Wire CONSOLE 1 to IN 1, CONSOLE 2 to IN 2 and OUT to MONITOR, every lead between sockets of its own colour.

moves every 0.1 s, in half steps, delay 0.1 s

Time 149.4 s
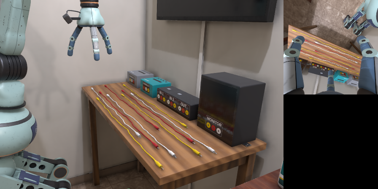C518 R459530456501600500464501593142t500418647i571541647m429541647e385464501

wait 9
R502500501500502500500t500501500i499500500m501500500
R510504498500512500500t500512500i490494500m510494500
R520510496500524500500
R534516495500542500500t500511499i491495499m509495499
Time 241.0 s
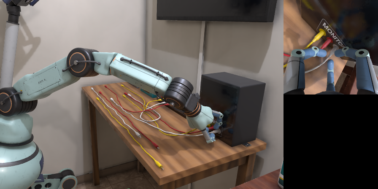C518 R568600445561571535565481427024t500479632i517510633m483509632e452540457

R487500495t500498502
R481494493
R479484489t500501501
R474466485t500502500
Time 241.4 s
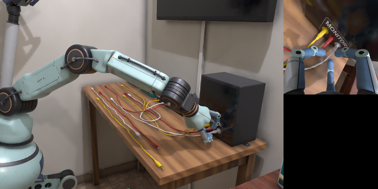C518 R565599444561571535565481427025t500477633i516510632m484509632e451537457

R465454485500504500500t500504499
R451456486498520504500
R437468491496538507500
R431486494495550509500
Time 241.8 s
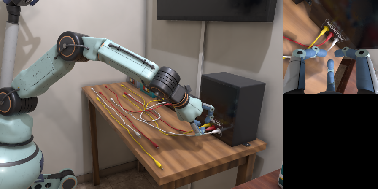C518 R557591440563572529558481421022t500480633i516510632m484509632e444527459

R433500500495556511500
R436508502495558511500
R438508502495558511500
R443506502495556511500
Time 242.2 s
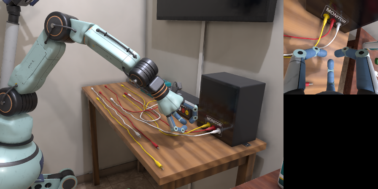C518 R542591439564577500522481404022t500481633i516510632m484509632e431511472

R447506503495552511500
R449506503495550509500
R447506503495552509500
R445506502496554512500
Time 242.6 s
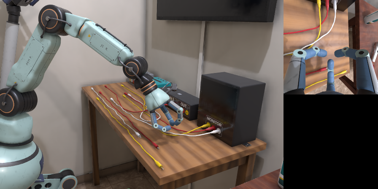C518 R530592439554580475486479403022t500481633i516510632m484509632e423505480

R442506500496558512500
R444512501495556511500
R448524501493552510500
R462534501495538506500
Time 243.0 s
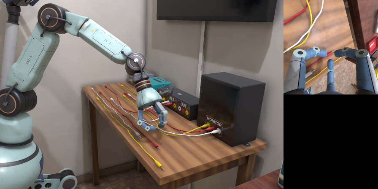C518 R517595439533583455451474417022t500481633i516510632m484509632e421504484

R480538499498520504500
R492532498501508503500
hold
hold
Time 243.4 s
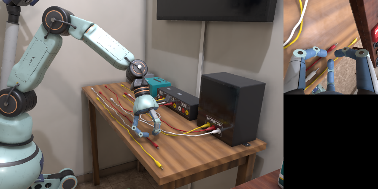C518 R513602438524583450440472425022t500481633i516510632m484509632e424506484

R499500502
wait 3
R501502498
R503506495
R504508493
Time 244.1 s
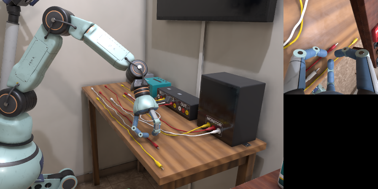C518 R512602439524583450440472425022t500481633i516510632m484509632e424506484

R504508493
R503508495
R503508495
R503508495
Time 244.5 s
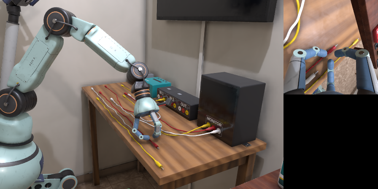C518 R513604437524583450440472425022t500481633i516510632m484509632e426507484

R503510495
R501510498
R498512499
R500512500
